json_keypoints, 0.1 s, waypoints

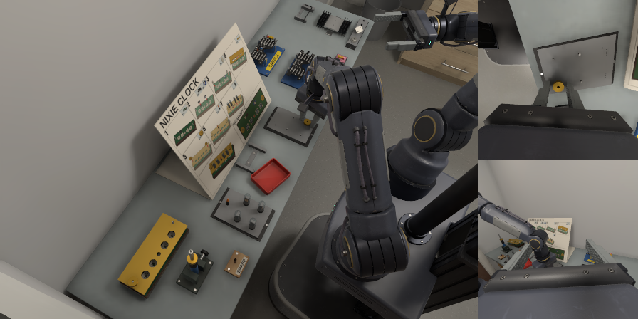R 326 -316 1110, 76 64 -7, 64 -76 -5, 110. L 395 -141 831, 0 0 -100, 100 -10 0, 33. Camera 183 595 1759, 27 -44 -86, -80 -60 5
{"right": {"points": [234.4, -393.6, 1118.3, 283.9, -266.6, 1113.1, 367.5, -365.9, 1106.8]}, "left": {"points": [395.2, -140.9, 951.3, 420.9, -143.4, 831.2, 368.6, -138.3, 831.3]}}

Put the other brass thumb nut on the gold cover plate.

{"right": {"points": [234.5, -393.3, 1118.3, 284.0, -266.2, 1113.0, 367.6, -365.6, 1106.9]}, "left": {"points": [395.3, -140.0, 949.0, 421.2, -143.1, 828.9, 368.9, -138.0, 829.0]}}
